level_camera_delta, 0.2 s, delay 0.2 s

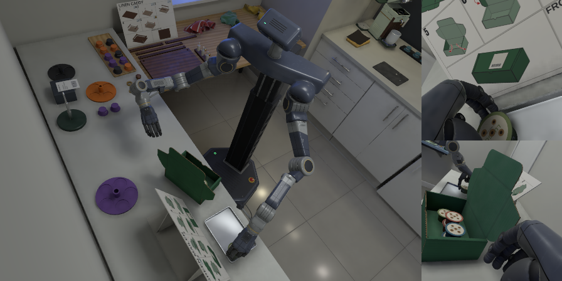R -72 1179 920, 34 91 -24, 27 -34 -90, 24, tips 15 27 124, 21 67 125, 5 66 125, -13 67 122, -28 69 109. L 320 1303 396, -8 99 -11, 61 14 78, 53, tips 15 -11 125, 24 -81 126, 6 -78 125, -10 -40 66, -21 -39 60. Base. Camera 1334, 13 79 60, 99 -16 0

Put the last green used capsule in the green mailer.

R500500500500500500499t500500500i500499500l500500500 L500496500500500500488t500497500i500507500m500508500r500500499l500500500 B500500500
